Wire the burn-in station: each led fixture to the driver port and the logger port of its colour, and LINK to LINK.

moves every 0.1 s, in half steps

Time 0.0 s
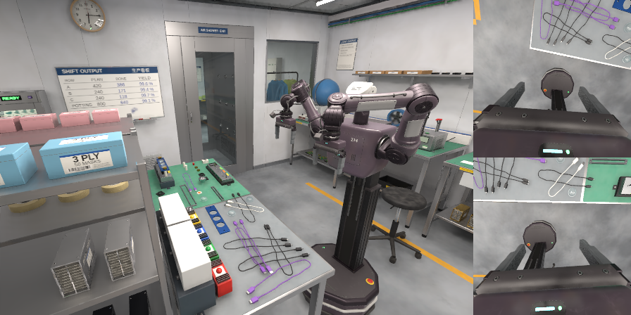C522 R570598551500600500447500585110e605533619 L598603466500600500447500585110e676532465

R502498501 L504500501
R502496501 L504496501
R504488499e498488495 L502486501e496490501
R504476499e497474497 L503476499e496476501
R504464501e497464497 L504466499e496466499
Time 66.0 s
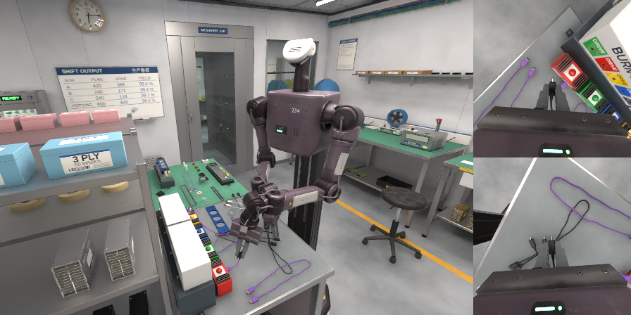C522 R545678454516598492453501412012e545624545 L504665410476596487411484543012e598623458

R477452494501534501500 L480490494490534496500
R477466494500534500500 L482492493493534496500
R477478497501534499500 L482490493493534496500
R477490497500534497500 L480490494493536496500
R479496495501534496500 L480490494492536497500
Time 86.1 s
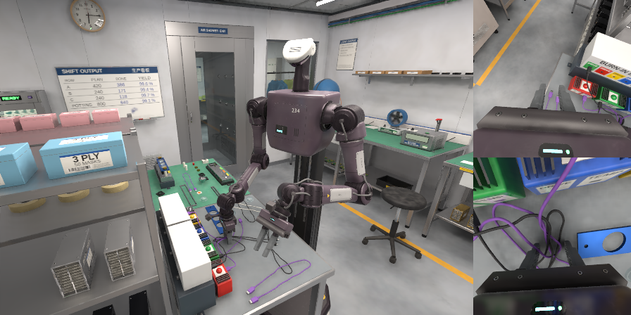C522 R490700472500600501464500593050e536625546 L521644391453579459431496572026e625622449

R500500503
R500500503500500500478
hold
hold
hold
hold
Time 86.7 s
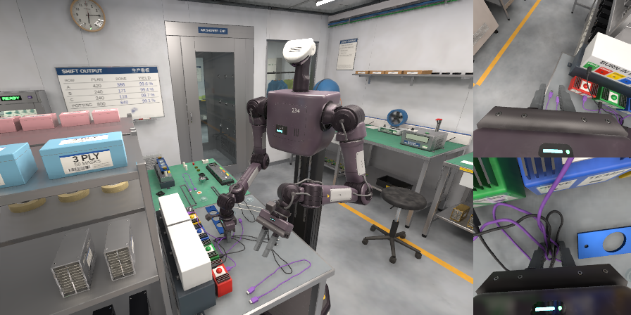C522 R490700472500600500464500593028e536625546 L521644391453579459431496572026e625622449

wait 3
R500500503500500500497
R500500503500500500496
R500500503500500500509
hold
hold
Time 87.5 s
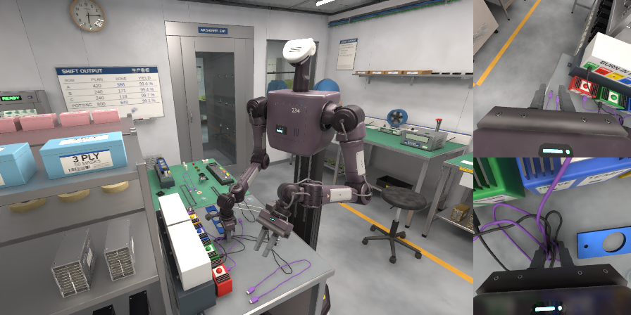C522 R489700472500600500464500593027e536625546 L521644391453579459431496572026e625622449

R500500503500500500497
R501500501500500500497
hold
hold
R501500501500500500497
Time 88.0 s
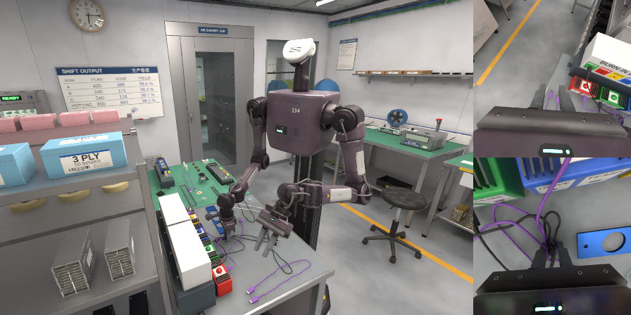C522 R490700472500600500464500593022e536625547 L521644391453579459431496572026e625622449

hold
hold
hold
R500500503500500500497
hold
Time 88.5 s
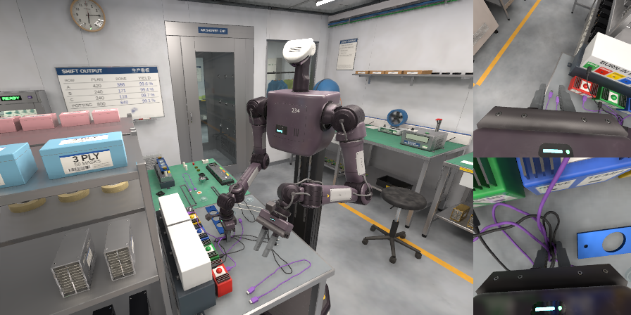C522 R490700472500600500464500593016e536625547 L521644391453579459431496572026e625622449

R500500503500500500497
hold
R501500501500500500497
hold
R501500501500500500497
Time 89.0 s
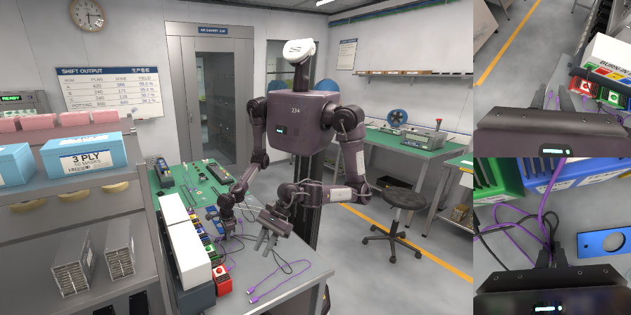C522 R490700472500600500464500593008e536625547 L521644391453579459431496572026e625622449

hold
hold
R504496504
R508492509
R514488511
R520488514
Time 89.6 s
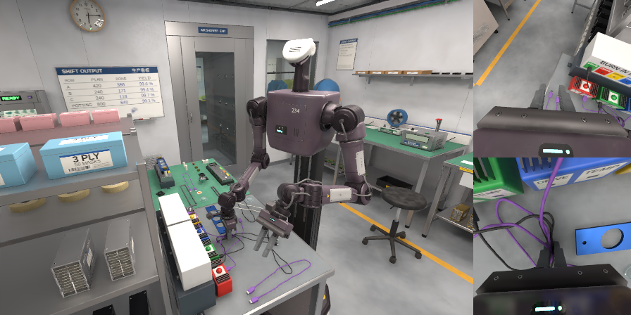C522 R491699473500600501464500593008e537625549 L521644391453579459431496572026e625622449

R522492517
R522494517
R524496519
R525498520
R524498519
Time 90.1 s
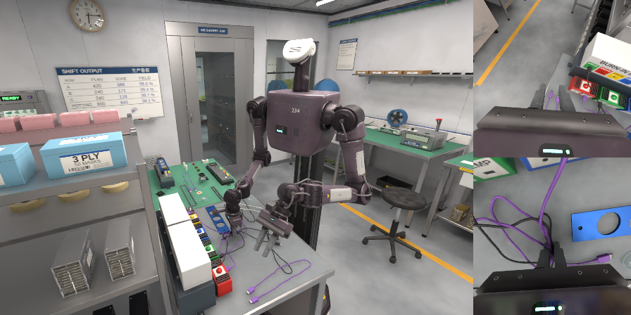C522 R498698478500600500464500593008e540624555 L521644391453579459431496572026e625622449

R521496516
R515498513
hold
hold
hold
